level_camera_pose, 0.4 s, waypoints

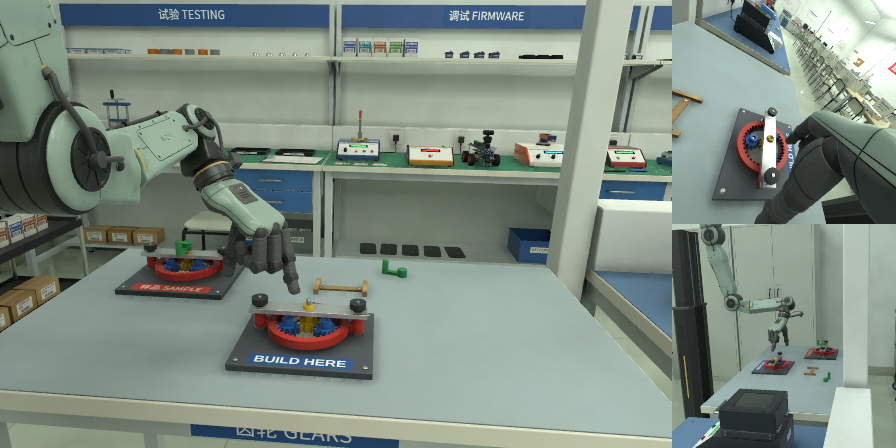R -120 308 722, 0 100 0, 87 0 -49, 80, tips 20 -12 148, 22 122 150, 7 52 94, -13 49 80. Base. Camera 415, 0 29 96, 100 -2 0
R470577430500600500587500451080t500500500i500500500m500500500r500500500 B500500500

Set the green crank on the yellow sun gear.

R470577430500600500587500451081t500499500i498503499m501501496 B506500500
